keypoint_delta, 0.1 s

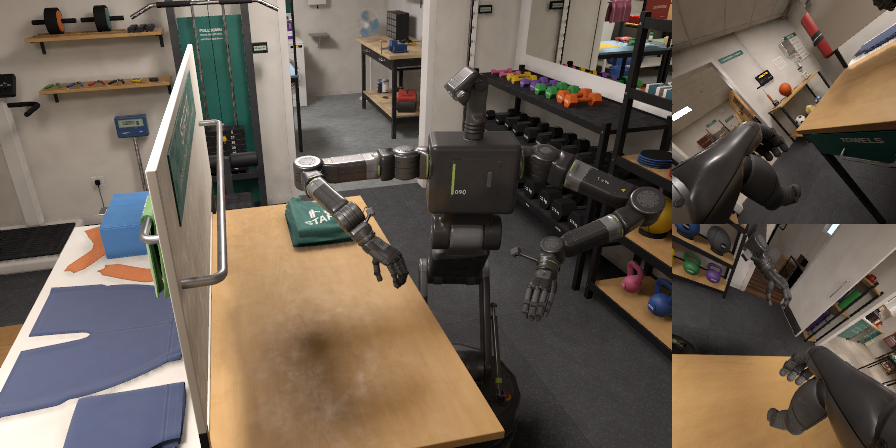R 130 854 1354, 8 100 -4, 89 -9 -45, 50, tips 15 14 124, 21 79 126, 4 79 125, -13 79 122, -28 82 109. L 519 934 1269, -25 86 -44, 42 51 75, 50, tips 15 -14 125, 21 -79 125, 3 -80 125, -12 -80 122, -28 -82 109. Base. Camera 1837, -2 44 90, 100 3 0

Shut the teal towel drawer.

done
